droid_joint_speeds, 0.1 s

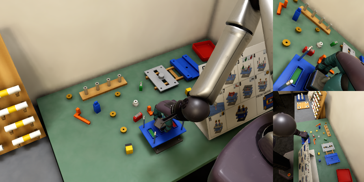R joints 36 74 40 133 25 -64 -45, 404 35 77, 1 0 -100, 98 -17 1, 32, tips 15 20 124, 24 67 126, 6 67 126, -10 43 56, -22 42 51. Torso joints 824. Camera 64 433 807, 53 -43 -73, -63 -78 0

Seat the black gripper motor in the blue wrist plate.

[0.00, 0.02, -0.02, -0.02, -0.03, 0.00, 0.01, 0.83, 0.000, 0.000, 0.000, 0.000, 0.000, 0.000, 0.000, 0.000, 0.000, 0.000, 0.000, 0.000, 0.000, 0.000, 0.000, 0.000]
